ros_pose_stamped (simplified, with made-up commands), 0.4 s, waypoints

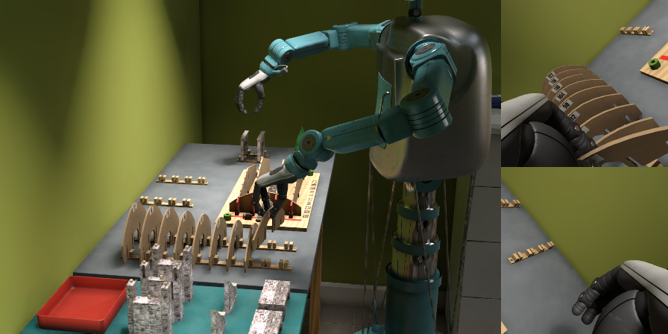R 501 -358 194, 0 0 -100, 100 1 0, 26, tips 15 27 124, 24 67 126, 7 67 126. L 472 362 108, 7 -1 -100, -97 23 -7, 0, tips 14 -38 124, 24 -50 126, 6 -54 125. Base. Camera 563 2150 817, -2 -95 -31, -100 3 0
right_pose: {position: {x: 0.5006, y: -0.3578, z: 0.1943}, orientation: {x: 0.704, y: 0.710, z: -0.001, w: 0.000}}
right_gripper: {position: 0.0255}
right_thumb: {thumb_x: 0.0151, thumb_y: 0.0266, thumb_z: 0.1243}
right_index: {index_x: 0.0235, index_y: 0.0670, index_z: 0.1257}
right_middle: {middle_x: 0.0065, middle_y: 0.0672, middle_z: 0.1255}
left_pose: {position: {x: 0.4717, y: 0.3616, z: 0.1075}, orientation: {x: -0.621, y: 0.783, z: -0.028, w: 0.024}}
left_gripper: {position: 0.0000}
left_thumb: {thumb_x: 0.0139, thumb_y: -0.0377, thumb_z: 0.1244}
left_index: {index_x: 0.0237, index_y: -0.0502, index_z: 0.1256}
left_middle: {middle_x: 0.0062, middle_y: -0.0543, middle_z: 0.1249}
base: {forward: 0.0000, left: 0.0000, turn_left: 0.000}

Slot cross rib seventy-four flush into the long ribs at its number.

right_pose: {position: {x: 0.5006, y: -0.3589, z: 0.1947}, orientation: {x: 0.709, y: 0.705, z: 0.000, w: 0.003}}
right_gripper: {position: 0.0258}
right_thumb: {thumb_x: 0.0152, thumb_y: 0.0263, thumb_z: 0.1243}
right_index: {index_x: 0.0235, index_y: 0.0671, index_z: 0.1257}
right_middle: {middle_x: 0.0065, middle_y: 0.0671, middle_z: 0.1255}
left_pose: {position: {x: 0.4597, y: 0.2819, z: 0.1575}, orientation: {x: -0.530, y: 0.847, z: -0.029, w: 0.018}}
left_thumb: {thumb_x: 0.0165, thumb_y: -0.0493, thumb_z: 0.1205}
left_index: {index_x: 0.0226, index_y: -0.0489, index_z: 0.1239}
left_middle: {middle_x: 0.0061, middle_y: -0.0512, middle_z: 0.1237}
base: {forward: 0.0003, left: -0.0001, turn_left: 0.000}
